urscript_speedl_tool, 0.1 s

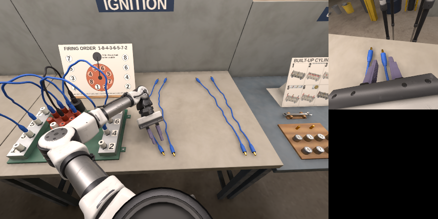R -30 588 359, 36 61 -70, -89 0 -46, 28. Base. Head -2 47. Camera 634, 0 73 68, 100 0 0

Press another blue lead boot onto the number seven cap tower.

speedl(in_tool([-0.001, 0.003, 0.092, 0.02, 0.08, -0.01]), a=5)
rq_move(189)
set_base([0.000, 0.000, 0.00])
set_head([0.00, 0.00])
